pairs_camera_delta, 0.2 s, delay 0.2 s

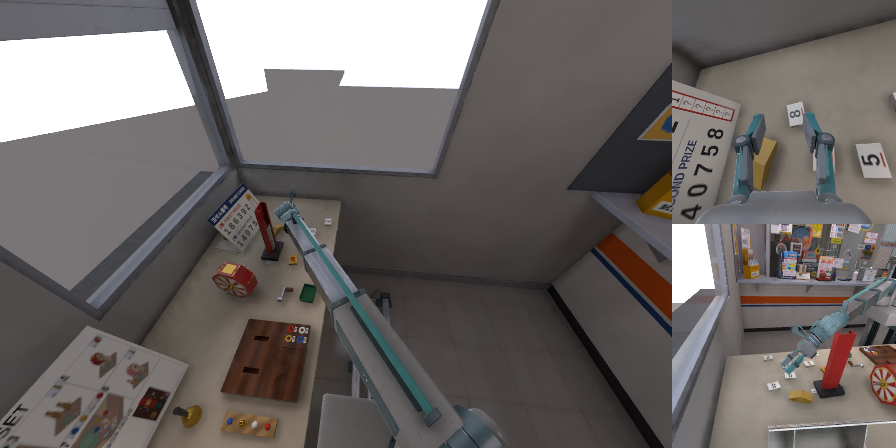R -235 -64 1141, -13 -7 99, 96 23 15, 49. Camera 1597, 0 -73 -68

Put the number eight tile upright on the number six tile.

position x=+1 y=-4 z=+58 rotation rx=-12.4 ry=+4.8 rz=-16.6
